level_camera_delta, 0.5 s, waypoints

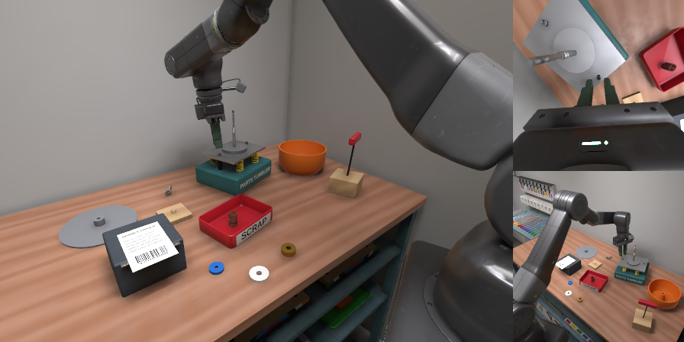R -111 256 754, 10 99 3, 30 0 -95, 20. Base. Camera 402, 0 42 91, 100 0 0

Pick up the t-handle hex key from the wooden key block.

R535403492495452509500 B500500500
